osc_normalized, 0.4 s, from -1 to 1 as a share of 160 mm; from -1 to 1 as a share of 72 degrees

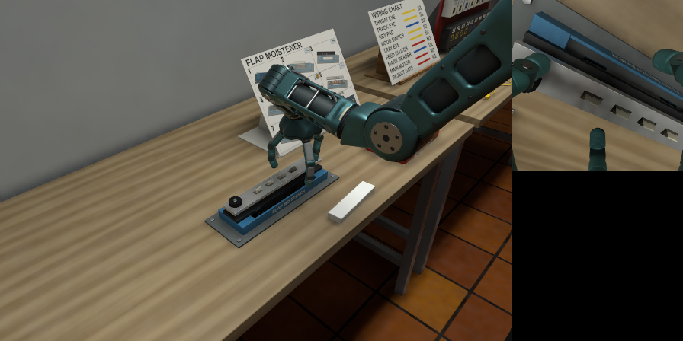R 426 -293 78, 0 0 -100, 54 84 0, 106, tips 0 -57 153, 55 32 153, -55 32 153. Base. Camera 325 466 590, 22 -79 -56, -97 -24 -5

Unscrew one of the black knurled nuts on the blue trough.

[0.013, -0.153, 0.001, 0.000, 0.000, 0.000, -0.55, 0.000, -0.024, -0.001, 0.000, 0.000, 0.000, 0.000, 0.000, 0.000, 0.000, 0.000, 0.000]
